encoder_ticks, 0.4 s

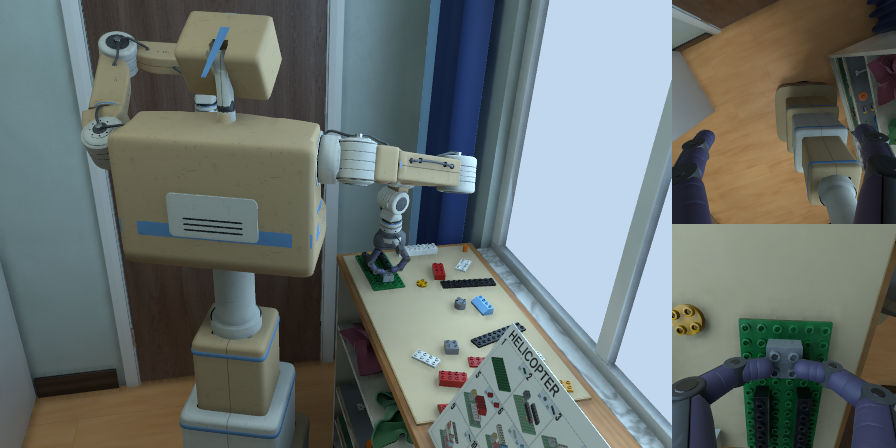R joints 65 57 -91 107 -71 -20 25, 306 -361 911, 0 0 -100, -37 93 0, 17, tips 0 -17 130, 0 16 131. L joints 120 19 -104 102 -80 27 -98, 374 166 1181, 0 0 -100, 0 -100 0, 126, tips 0 75 146, 0 -74 147. Torso joints 649. Base. Camera -1206 -382 1857, 88 10 -46, 13 -99 3
2783,2696,1010,3261,1236,1823,2331,17,0,-17,130,0,16,131,3418,2267,859,3212,1138,2354,931,126,0,75,146,0,-74,147,649,0,0,2048

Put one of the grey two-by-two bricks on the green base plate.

2781,2684,1007,3247,1232,1823,2331,2,0,-7,124,0,1,122,3418,2267,859,3212,1138,2354,931,126,0,75,146,0,-74,147,649,0,0,2048
